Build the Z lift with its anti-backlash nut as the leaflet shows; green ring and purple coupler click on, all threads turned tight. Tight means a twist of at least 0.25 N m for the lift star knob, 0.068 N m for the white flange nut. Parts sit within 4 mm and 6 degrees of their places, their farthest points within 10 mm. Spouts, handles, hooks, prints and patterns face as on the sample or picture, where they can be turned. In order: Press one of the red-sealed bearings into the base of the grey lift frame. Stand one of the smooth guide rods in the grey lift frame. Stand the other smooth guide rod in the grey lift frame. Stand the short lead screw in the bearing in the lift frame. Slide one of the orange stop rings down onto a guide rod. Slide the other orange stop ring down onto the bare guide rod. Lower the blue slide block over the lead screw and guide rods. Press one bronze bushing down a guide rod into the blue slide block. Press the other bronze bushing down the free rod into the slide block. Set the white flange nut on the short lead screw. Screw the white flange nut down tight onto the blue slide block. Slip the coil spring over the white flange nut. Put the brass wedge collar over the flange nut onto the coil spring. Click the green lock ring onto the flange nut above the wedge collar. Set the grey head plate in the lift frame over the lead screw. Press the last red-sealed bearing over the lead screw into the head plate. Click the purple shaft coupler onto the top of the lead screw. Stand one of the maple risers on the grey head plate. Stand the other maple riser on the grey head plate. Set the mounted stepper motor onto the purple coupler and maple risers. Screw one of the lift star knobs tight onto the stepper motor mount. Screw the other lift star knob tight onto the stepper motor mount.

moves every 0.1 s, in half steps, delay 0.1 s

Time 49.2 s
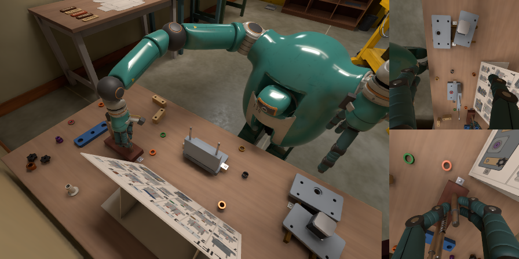C549 R448649361500600500492500400012t500485645i512514646m488514646e488577423 L590588318500600500442500418126t500575645i512426647m488426647e654553289

Rt500504500i500496500m500496500
Rt500504500i500495500m500496500
Rt500499500i500501500m500496500
Rt500501500i500499500m500499500
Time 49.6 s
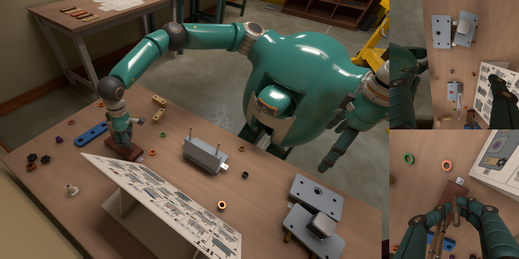C549 R448649361500600500492500400007t500487646i512512647m488510647e488576423 L590588318500600500442500418126t500575645i512426647m488426647e654553289

Rt500505498i500496498m500498499
Rt500507497i500495498
hold
Rm500497499
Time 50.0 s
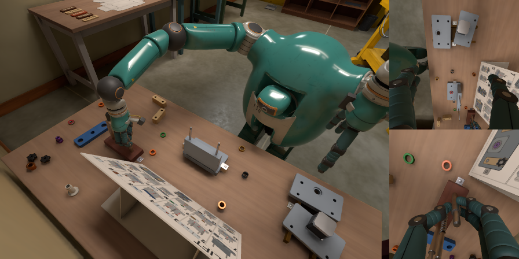C549 R448649361500600500492500400005t500488645i512512647m488510646e488577423 L590588318500600500442500418126t500575645i512426647m488426647e654553289

Rt500505498i500495498
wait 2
R500482500m500496498
R501460501500498500500
R506432500500492500500t500506498
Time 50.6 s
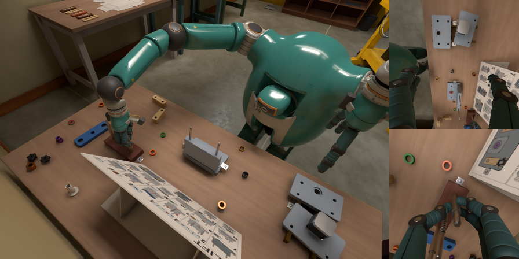C549 R448646361500600500492500400005t500489645i512512646m488510646e488574424 L590588317500600500442500419126t500575645i512426647m488426647e654553289

R514414499500484500500i500494498
R531406498500478500500t500507498
R550410499500474500500i500493498m500496499
R565418497500474500500t500507497
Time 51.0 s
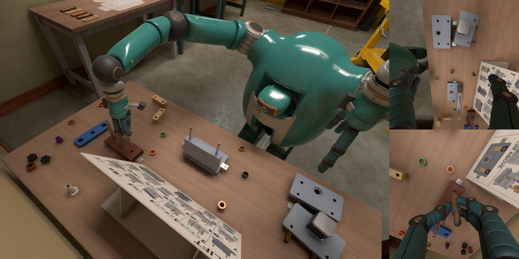C549 R453628361500600500505500400005t500489645i512512647m488510646e489564427 L590588317500600500442500418126t500575645i512426647m488426647e654553289

R576426496501474499500
R585436495501474499500
R589446497500474500500
R595450496500474500500e512460516
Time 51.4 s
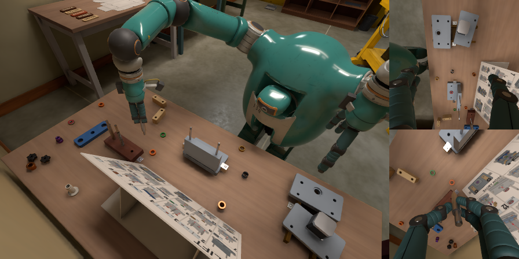C549 R470613360500600500525500403004t500489645i512512647m488510646e491555433 L590588317500600500442500418126t500575645i512426647m488426647e654553289

R596452495501474499500e515464508
R596454495501474499500e514470502
R596454495500474500500e517468499
R598460496501474499500
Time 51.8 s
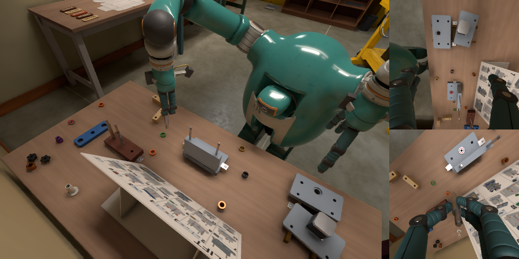C549 R488603359500600500542500409004t500489645i512512647m488510646e493549434 L590588318500600500442499419126t500575645i512426647m488426647e654553289

R599464495501476499500
R600476493500474500500
R600492493500474500500
R597518493501474499500
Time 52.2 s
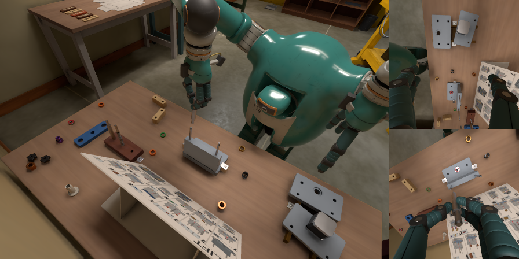C549 R513596357499600500561501421004t500489645i512512647m488510646e498542430 L590588317500600500442500418126t500575645i512426647m488426647e654553289

R590544495501474499500
R571570496500476497500
R554588497499474499500
R537598495500474500500
